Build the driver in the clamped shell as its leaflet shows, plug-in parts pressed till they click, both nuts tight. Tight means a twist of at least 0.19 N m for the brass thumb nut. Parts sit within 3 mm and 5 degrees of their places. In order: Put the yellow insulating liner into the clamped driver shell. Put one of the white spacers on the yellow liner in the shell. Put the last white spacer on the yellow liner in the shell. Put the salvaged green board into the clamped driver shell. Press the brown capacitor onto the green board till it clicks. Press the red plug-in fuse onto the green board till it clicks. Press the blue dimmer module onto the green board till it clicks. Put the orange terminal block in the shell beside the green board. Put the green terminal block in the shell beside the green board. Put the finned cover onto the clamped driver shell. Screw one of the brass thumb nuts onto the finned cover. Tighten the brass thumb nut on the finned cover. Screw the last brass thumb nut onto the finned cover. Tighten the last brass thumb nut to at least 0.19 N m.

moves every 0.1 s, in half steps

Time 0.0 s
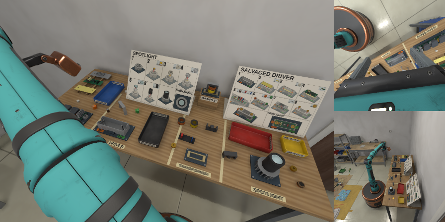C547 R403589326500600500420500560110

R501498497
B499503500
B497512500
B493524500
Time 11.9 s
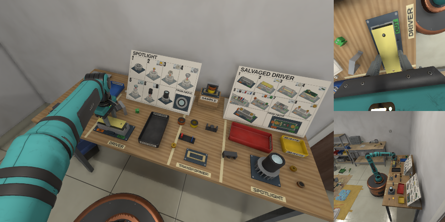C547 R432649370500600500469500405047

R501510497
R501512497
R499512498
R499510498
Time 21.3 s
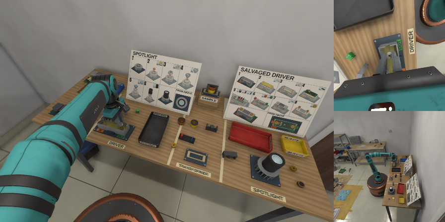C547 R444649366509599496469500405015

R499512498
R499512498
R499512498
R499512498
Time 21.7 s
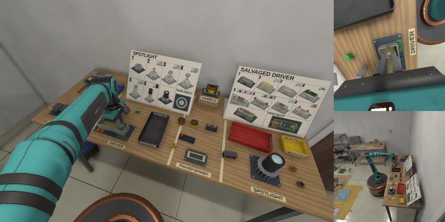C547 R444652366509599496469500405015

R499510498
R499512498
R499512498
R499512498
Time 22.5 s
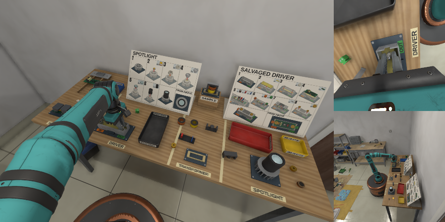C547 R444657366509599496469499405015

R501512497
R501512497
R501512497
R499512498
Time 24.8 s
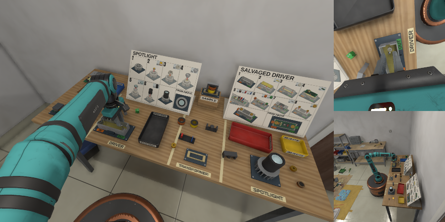C547 R444646366510600498469501405020

R439438539499502503500
R410454559
R383470579501500504500
R366480591501500504500
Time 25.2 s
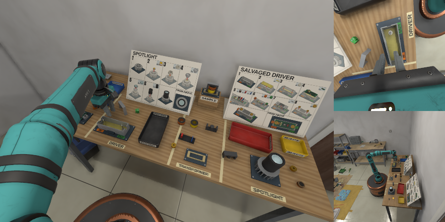C547 R430637376509600497469500405025

R357488596502500506500
R353492597502500506500
R353496597503500508500
R353500597
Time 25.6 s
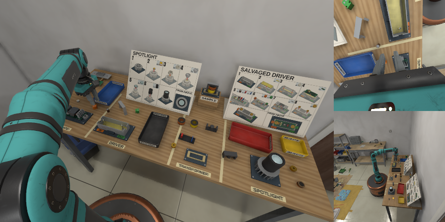C547 R405635393506600498468500405025

R355508596503500508500
R357518596
R362530592503500508500
R373544586
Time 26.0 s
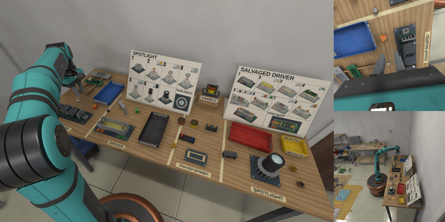C547 R380638410503600499468500405025

R394562573504500505500
R416574557504498505500
R441572538
R460558526
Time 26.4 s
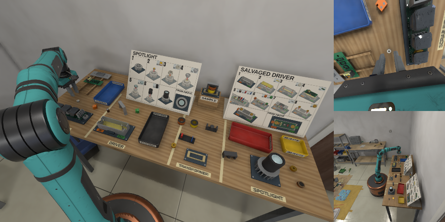C547 R364650421501600500469500405025

R479534513
hold
hold
hold
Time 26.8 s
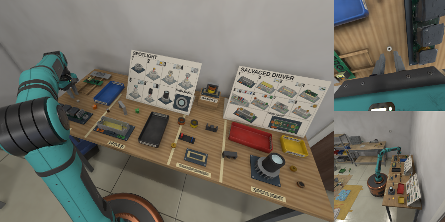C547 R361655423500600500469500405025

hold
hold
R503512495
R504526494
R504540494
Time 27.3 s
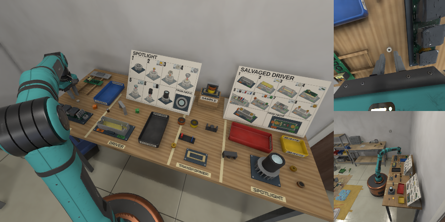C547 R361657423500600500469500405025

R503542497
R501536497
R501526497
R501514496
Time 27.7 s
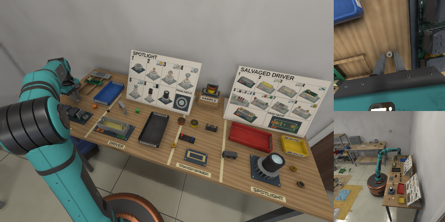C547 R362664423500600500469500405025

hold
hold
hold
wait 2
R499496498500500500475
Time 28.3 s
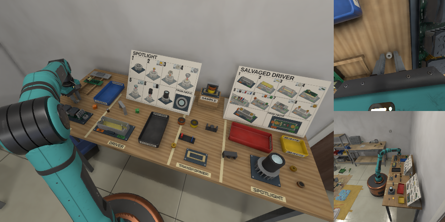C547 R362665422500600500469500405025

hold
hold
R501498497
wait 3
R504466494
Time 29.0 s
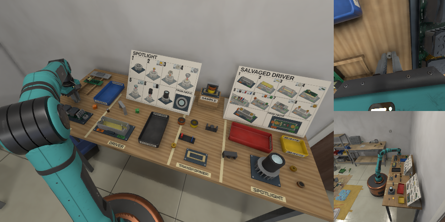C547 R362665423500600500469500405015

R513434487
R532402470
R555396450
R580402429
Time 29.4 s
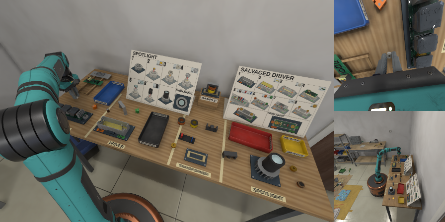C547 R366652419500600500469500405015

R599412412
R615434401
R623450394
R626470391
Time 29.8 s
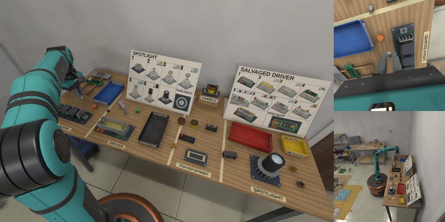C547 R385639403499600500469500405015

R627484388
R626498391
R618512398
R600528414
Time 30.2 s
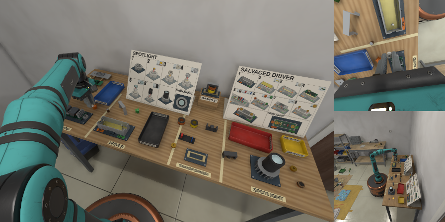C547 R407638384499600500469500405015

R579544432
R551552456
R529550473
R513534487
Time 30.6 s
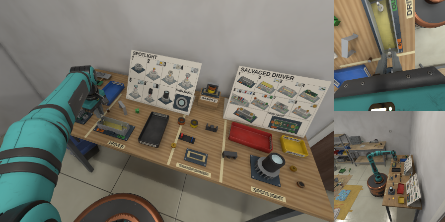C547 R418646375500600500469500405015

hold
hold
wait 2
R499500498
R499502498
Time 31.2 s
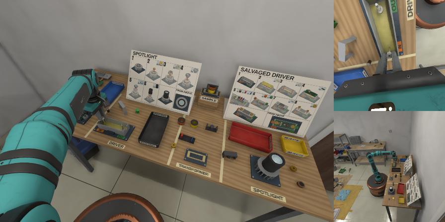C547 R418648375500600500469500405015

R499504498
R499506498
R499510498
R501512497
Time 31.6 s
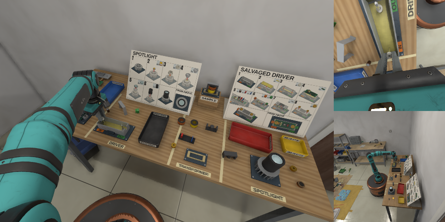C547 R418650375500600500469500405015

R501512497
R501510497
R499510498
R499512498
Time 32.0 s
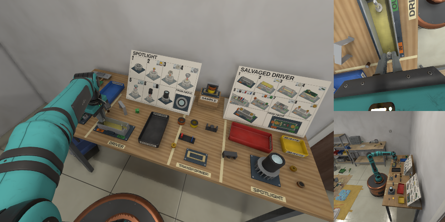C547 R418652375500600500469500405015

R499512498
R501512496
R501512496
R501512497
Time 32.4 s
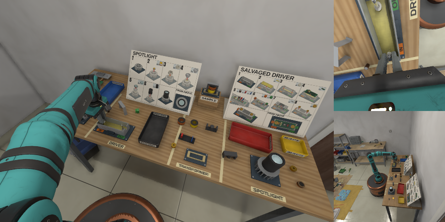C547 R418655375500600500469500405015

R499510498
R499510498
R499512498
R501512497
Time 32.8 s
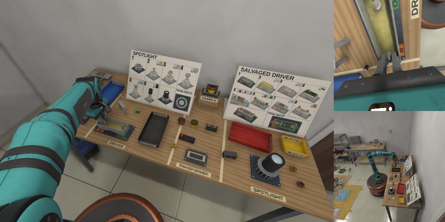C547 R418657375500600500469500405015

R501512497
R501512497
R499512498
R499512498
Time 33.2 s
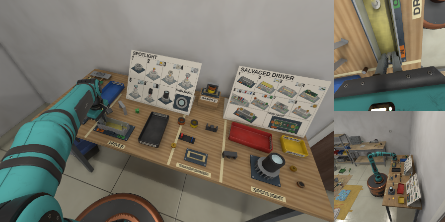C547 R418660375500600500469500405015

R499508498
hold
R501500497
hold
hold
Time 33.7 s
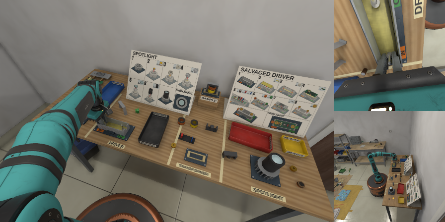C547 R418661375500600500469500405015

hold
R499498498500500500510
R499498498500500500505
hold
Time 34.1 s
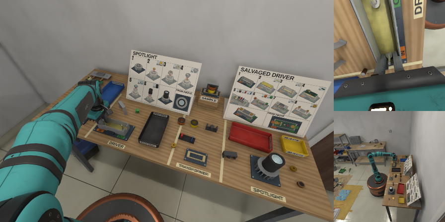C547 R418661375500600500469500405020

R499498498500500500497
hold
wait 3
R501474497
R501450497500500500503
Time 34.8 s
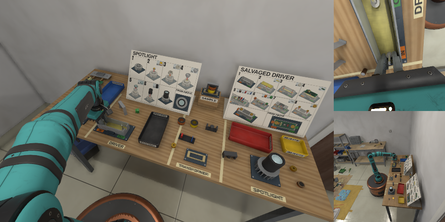C547 R418661375500600500469500405017

R501426497
R499418498
R491418511
R482422529500500500520
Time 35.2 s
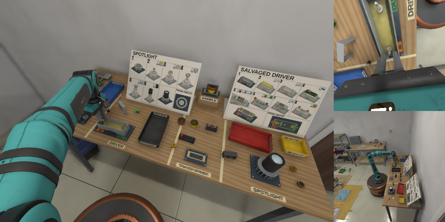C547 R418648375500600500469500405020

R466438557
R452452585
R437470614
R426482632
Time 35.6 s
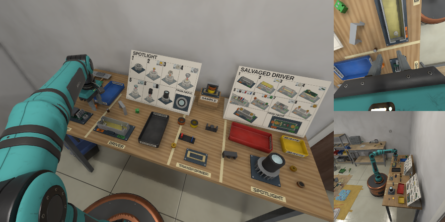C547 R411638388500600500469500405040

R420488640
R419490643
R419490643
R419490645
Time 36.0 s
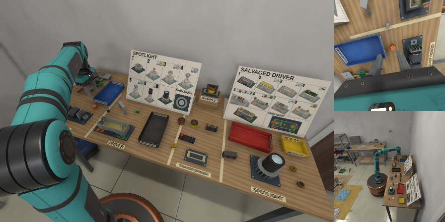C547 R396637414500600499469499405040

R419492643
R419494645
R419502643
R419510643
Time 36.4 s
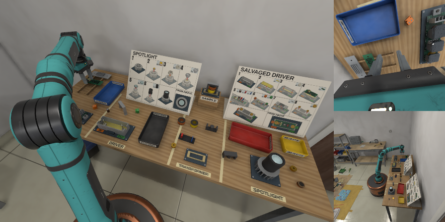C547 R382636439500600499469499405040

R420522640
R425534636
R434550619
R447560595503498501500
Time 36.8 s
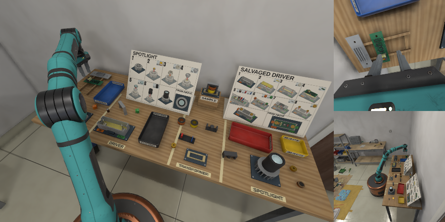C547 R369641463500600499469499405040

R464558563
R477548539
R489528518
hold
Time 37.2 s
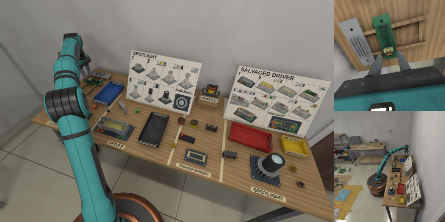C547 R363651473500600500470500405040

R500500500
hold
hold
R499504496
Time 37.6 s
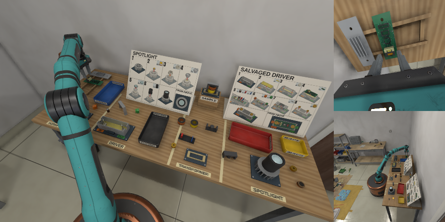C547 R363652473500600500470500405040

R497512497
R497520497
R499524498
R501520497
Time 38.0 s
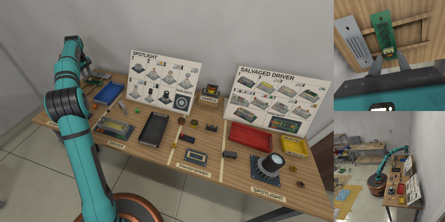C547 R363655473500600500470500405040

R501514497
hold
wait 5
R501496496
hold
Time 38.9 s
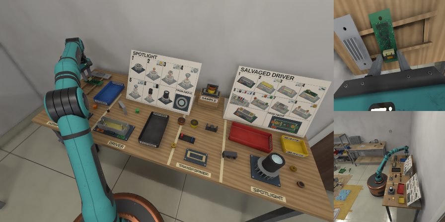C547 R363657473500600500470500405040

hold
hold
R499496498500498500460
hold
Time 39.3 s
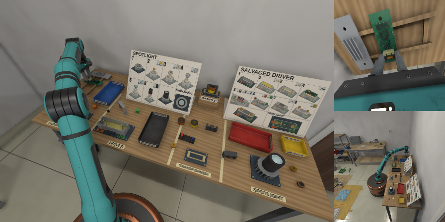C547 R363657473500600500470500405030

hold
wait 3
R504468492
R510438484
R523408461
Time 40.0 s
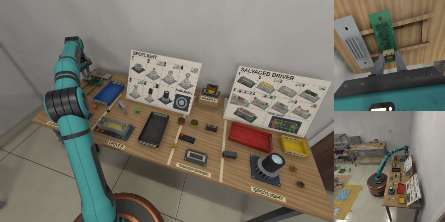C547 R363653472500600500471500404029

R539400434
R556408403500502500500
R569420384
R579440369
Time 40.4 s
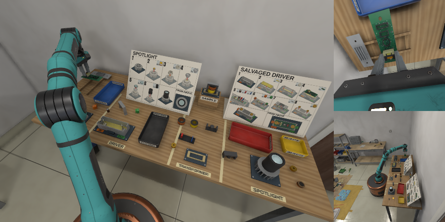C547 R372638458500600500470500405029

R583456361
R586470358
R585476356
R585482356
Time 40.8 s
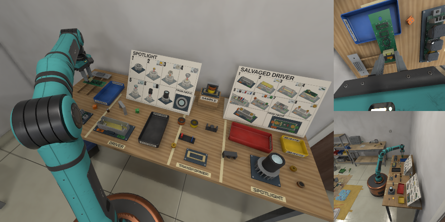C547 R386632434499600500470500405029

R585484356
R587488355
R587492355
R585496356
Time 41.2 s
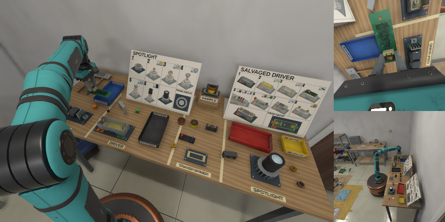C547 R402630409499600500470500405029

R585500356499502498500
R583510361
R579522369
R565540390
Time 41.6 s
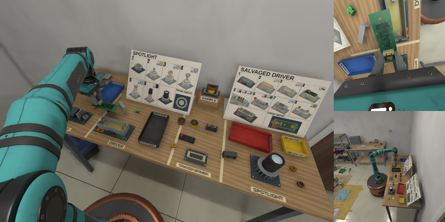C547 R416632385500600501469500405029

R550552416
R532558445
R519552468
R508532485
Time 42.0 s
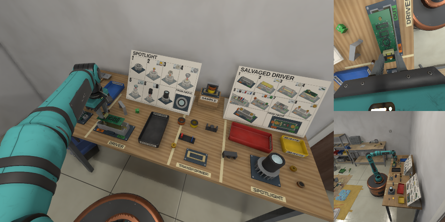C547 R423642373500600500469500405029

hold
hold
R499498498
hold
hold
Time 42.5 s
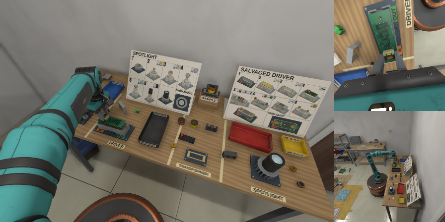C547 R423644373500600500469500405029

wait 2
R501500497
R501504497
R501508497500502500500
R501508497
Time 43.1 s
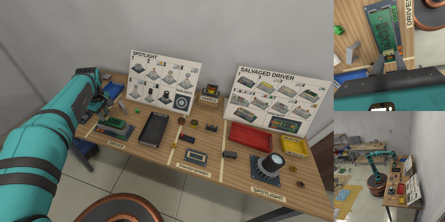C547 R424645373500600500469500405029

R499510498
R499510498
R499512496
R501510497
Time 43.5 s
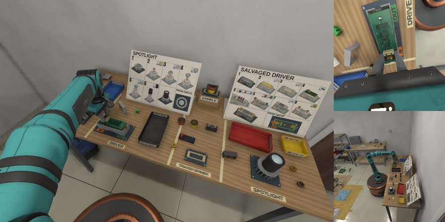C547 R424648373500600500468500405029

R501510497
R501510497
R499512498
R499512498
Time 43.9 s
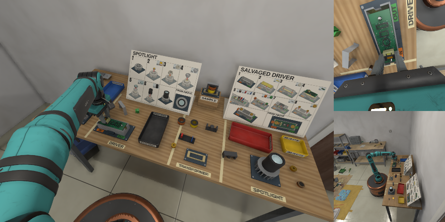C547 R424650373500600500468500405029

R499512498
R501512497
R501508497
R501504497
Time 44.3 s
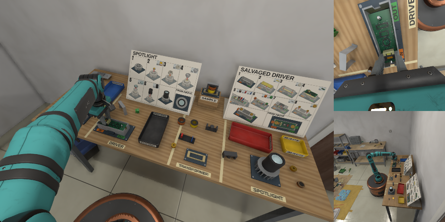C547 R424653373500600500468500405029

R499500498
hold
hold
hold
R501498497500500500510
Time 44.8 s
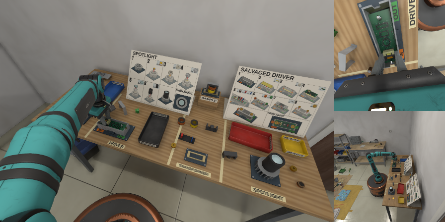C547 R424653373500600500468500405029

R501498497500500500508
hold
hold
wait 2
R499482498
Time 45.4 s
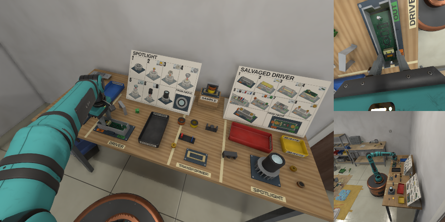C547 R424653373500600500468500405037

R497464499
R495448510
R491448524500500500488
R483456552
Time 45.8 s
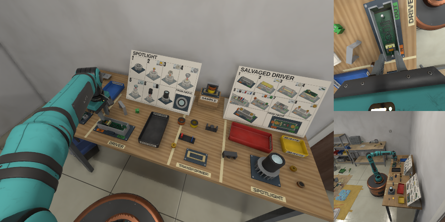C547 R423645376500600500468500405025

R476470575
R470494594
R468518601
R469540592
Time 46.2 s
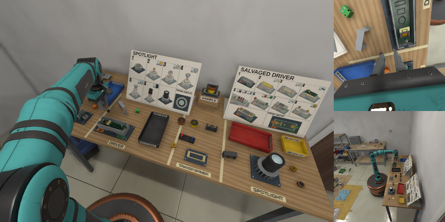C547 R418645392500600499468499405025

R475552576
R483552552
R490544533
R494526515
